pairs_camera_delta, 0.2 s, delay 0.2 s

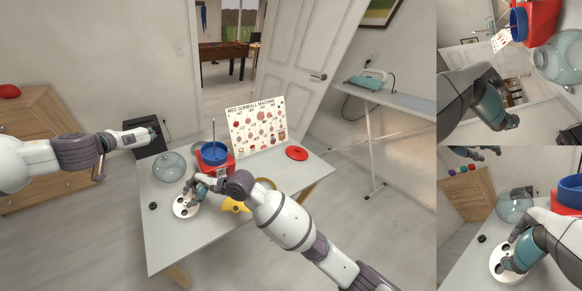R -128 221 617, -63 73 25, -43 -60 68, 21, tips 22 29 153, 23 87 155, 9 54 93. L -325 -45 618, -32 -22 92, -93 26 -26, 34, tips 21 -21 153, 22 -95 155, 9 -54 93. Base. Head 0 41. Camera 1378, 0 -75 -66

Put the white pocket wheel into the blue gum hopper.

R: position x=-3 y=+10 z=+8 rotation rx=+0.1 ry=+0.1 rz=+0.1 grip=+1 thumb thumb_x=+0 thumb_y=+0 thumb_z=+0 index index_x=+0 index_y=+0 index_z=+0 middle middle_x=+0 middle_y=+0 middle_z=-1 | L: position x=+0 y=+0 z=+0 grip=+1 thumb thumb_x=+0 thumb_y=+0 thumb_z=+0 index index_x=+0 index_y=+1 index_z=+0 middle middle_x=+0 middle_y=+0 middle_z=+0 | base forward=+0 left=+0 turn_left=+0.0 | head pan=+0.1 tilt=+0.0
